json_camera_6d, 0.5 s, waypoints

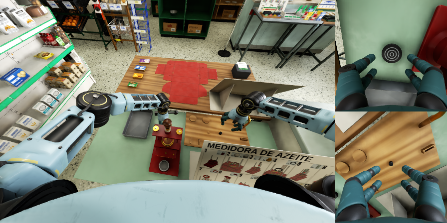R 364 76 660, 0 55 84, 78 53 -35, 44, tips 18 -30 131, 19 30 131, -19 30 131, -19 -30 131. L -28 71 760, 0 56 83, 2 83 -56, 66, tips 19 41 131, 19 -41 131, -19 -41 131, -19 41 131. Base. Camera 730, 0 -55 -84
{"right": {"position": [0.364, 0.076, 0.660], "rotation": [0.631, -0.649, 0.425, 0.776, 0.526, -0.348], "gripper": 0.044, "thumb": [0.018, -0.030, 0.131], "index": [0.019, 0.030, 0.131], "middle": [-0.019, 0.030, 0.131], "ring": [-0.019, -0.030, 0.131]}, "left": {"position": [-0.028, 0.071, 0.760], "rotation": [1.000, -0.017, 0.013, 0.022, 0.828, -0.560], "gripper": 0.066, "thumb": [0.019, 0.041, 0.131], "index": [0.019, -0.041, 0.131], "middle": [-0.019, -0.041, 0.131], "ring": [-0.019, 0.041, 0.131]}, "base": [0.000, 0.000, 0.000]}

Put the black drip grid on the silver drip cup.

{"right": {"position": [0.364, 0.076, 0.660], "rotation": [0.631, -0.649, 0.425, 0.776, 0.526, -0.348], "gripper": 0.044, "thumb": [0.018, -0.030, 0.131], "index": [0.019, 0.030, 0.132], "middle": [-0.019, 0.030, 0.131], "ring": [-0.019, -0.030, 0.131]}, "left": {"position": [-0.016, 0.083, 0.773], "rotation": [1.000, -0.015, 0.014, 0.020, 0.836, -0.548], "gripper": 0.066, "thumb": [0.019, 0.041, 0.131], "index": [0.019, -0.041, 0.131], "middle": [-0.019, -0.041, 0.131], "ring": [-0.019, 0.041, 0.131]}, "base": [0.000, 0.000, 0.000]}
